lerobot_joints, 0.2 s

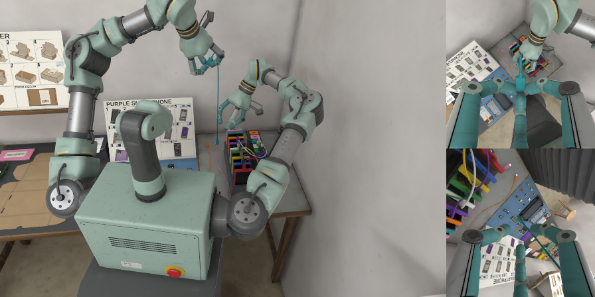R joints 112 28 -110 71 -71 104 63, 527 -116 334, -29 41 -86, -45 74 50, 37, tips 0 -26 146, 23 13 146, -23 13 146. L joints 133 8 -74 79 -116 120 -48, 452 -60 605, 45 -22 -86, 0 -97 25, 12, tips 0 16 133, 14 -9 133, -9 -5 130. Torso joints 421. Base. Camera -378 -207 1002, 75 8 -66, 13 -99 2
{"right_j1.pos": 112.1, "right_j2.pos": 28.2, "right_j3.pos": -110.2, "right_j4.pos": 70.9, "right_j5.pos": -71.4, "right_j6.pos": 104.0, "right_j7.pos": 63.1, "right_grip.pos": 26, "right_thumb_x.pos": 0.0, "right_thumb_y.pos": -26.3, "right_thumb_z.pos": 146.1, "right_index_x.pos": 23.0, "right_index_y.pos": 13.2, "right_index_z.pos": 146.0, "right_middle_x.pos": -23.1, "right_middle_y.pos": 13.2, "right_middle_z.pos": 145.8, "left_j1.pos": 132.5, "left_j2.pos": 8.0, "left_j3.pos": -73.8, "left_j4.pos": 79.4, "left_j5.pos": -116.2, "left_j6.pos": 120.5, "left_j7.pos": -48.0, "left_grip.pos": 9, "left_thumb_x.pos": 0.0, "left_thumb_y.pos": 15.9, "left_thumb_z.pos": 132.8, "left_index_x.pos": 14.2, "left_index_y.pos": -8.6, "left_index_z.pos": 132.7, "left_middle_x.pos": -8.6, "left_middle_y.pos": -5.1, "left_middle_z.pos": 130.0, "t1.pos": 420.9, "forward.pos": 0.0, "left.pos": 0.0, "turn_left.pos": 0.0}

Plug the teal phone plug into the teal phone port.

{"right_j1.pos": 111.2, "right_j2.pos": 19.5, "right_j3.pos": -113.6, "right_j4.pos": 60.5, "right_j5.pos": -75.2, "right_j6.pos": 116.8, "right_j7.pos": 37.8, "right_grip.pos": 27, "right_thumb_x.pos": 0.0, "right_thumb_y.pos": -27.4, "right_thumb_z.pos": 146.8, "right_index_x.pos": 23.8, "right_index_y.pos": 13.3, "right_index_z.pos": 146.7, "right_middle_x.pos": -22.9, "right_middle_y.pos": 13.3, "right_middle_z.pos": 146.6, "left_j1.pos": 132.5, "left_j2.pos": 8.0, "left_j3.pos": -73.8, "left_j4.pos": 79.5, "left_j5.pos": -116.1, "left_j6.pos": 120.5, "left_j7.pos": -48.0, "left_grip.pos": 0, "left_thumb_x.pos": 0.0, "left_thumb_y.pos": 12.8, "left_thumb_z.pos": 131.0, "left_index_x.pos": 10.6, "left_index_y.pos": -4.3, "left_index_z.pos": 129.8, "left_middle_x.pos": -9.1, "left_middle_y.pos": -4.7, "left_middle_z.pos": 129.9, "t1.pos": 420.9, "forward.pos": 0.0, "left.pos": 0.1, "turn_left.pos": 0.0}
